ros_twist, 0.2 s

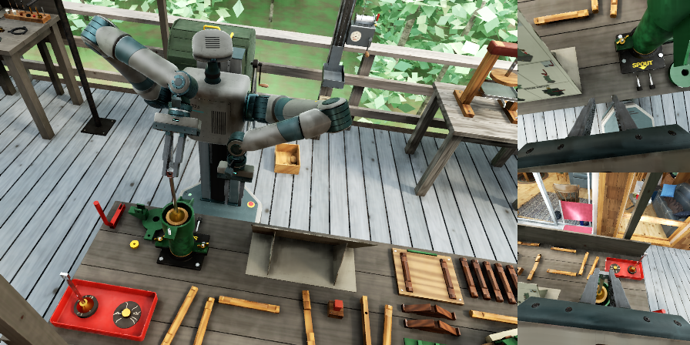R 639 12 457, 71 0 -71, 0 -100 0, 21. L 470 175 158, 20 0 -98, 0 -100 0, 40. Base. Camera 1307 310 1206, -69 -4 -72, -14 99 8

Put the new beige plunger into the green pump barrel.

right_twist: {linear: {x: -0.003, y: -0.001, z: -0.031}, angular: {x: 0.00, y: 0.00, z: 0.00}}
right_gripper: {position: 0.000}
left_twist: {linear: {x: 0.000, y: 0.000, z: 0.000}, angular: {x: 0.00, y: 0.00, z: 0.00}}
left_gripper: {position: 0.040}
cmd_vel: {linear: {x: 0.000, y: 0.000}, angular: {z: 0.00}}
